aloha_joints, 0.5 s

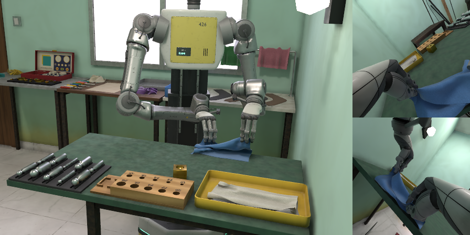R joints 28 16 -95 104 -44 -94 97, 427 70 813, 54 6 -84, 84 9 54, 0, tips 18 46 131, 24 60 134, 6 62 133, -11 60 132. L joints 0 15 -20 127 8 -71 9, 533 186 861, 23 -8 -97, -92 31 -24, 0, tips 17 -41 135, 26 -53 135, 7 -53 136, -11 -51 132. Torso joints 768. Base. Camera 1780 -116 1303, -96 3 -28, 2 100 2
[-0.008, 0.256, -0.343, 2.221, 0.132, -1.231, 0.162, 0.00, 0.017, -0.041, 0.135, 0.026, -0.053, 0.135, 0.007, -0.053, 0.136, -0.011, -0.051, 0.132, 0.489, 0.275, -1.656, 1.822, -0.775, -1.633, 1.691, 0.00, 0.018, 0.046, 0.131, 0.024, 0.060, 0.134, 0.006, 0.062, 0.133, -0.011, 0.060, 0.132, 0.768, 0.000, 0.000, 0.000]

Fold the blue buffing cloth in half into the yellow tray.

[-0.007, 0.256, -0.343, 2.221, 0.131, -1.232, 0.162, 0.01, 0.019, -0.060, 0.128, 0.022, -0.044, 0.132, 0.006, -0.047, 0.133, -0.011, -0.052, 0.132, 0.490, 0.276, -1.645, 1.838, -0.756, -1.636, 1.675, 0.00, 0.018, 0.052, 0.130, 0.023, 0.053, 0.132, 0.006, 0.058, 0.134, -0.011, 0.056, 0.132, 0.768, 0.000, 0.000, 0.000]
